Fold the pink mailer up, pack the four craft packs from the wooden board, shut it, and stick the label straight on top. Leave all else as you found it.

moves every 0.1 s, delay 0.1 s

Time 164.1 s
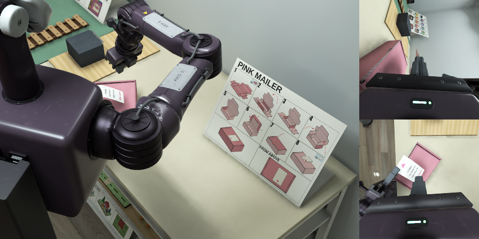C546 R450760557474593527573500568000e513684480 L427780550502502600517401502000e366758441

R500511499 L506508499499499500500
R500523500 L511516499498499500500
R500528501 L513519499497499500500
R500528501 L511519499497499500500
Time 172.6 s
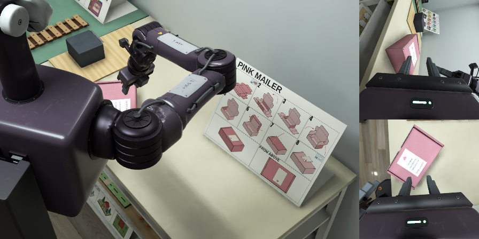C546 R458774549474593528573500568040e521691474 L429787520502519598518403518040e362753423

hold
hold
hold
hold
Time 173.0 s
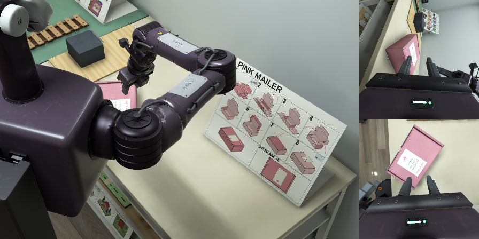C546 R458774549474593528573500568040e521691474 L429787520502519598518403518040e362753423

done
